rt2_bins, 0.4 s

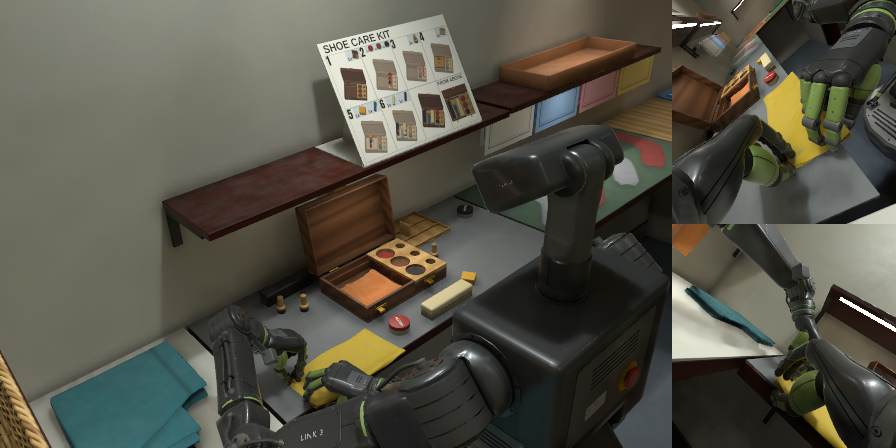R 430 156 11, 64 31 -70, 64 31 71, 21, tips 15 27 124, 24 61 126, 7 64 126, -10 40 66, -21 39 60. L 511 148 17, -1 -7 -100, 0 100 -7, 4, tips 14 -31 126, 24 -50 125, 6 -52 126, -10 -40 66, -22 -39 60. Base. Camera -331 658 913, 69 -54 -48, -64 -77 -6

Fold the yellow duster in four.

0 126 127 130 128 128 128 245 128 133 128 128 121 128 128 122 128 128 128 128 128 128 128 128 126 128 128 128 128 255 128 124 128 128 129 128 128 130 128 128 128 128 128 128 128 128 128 128
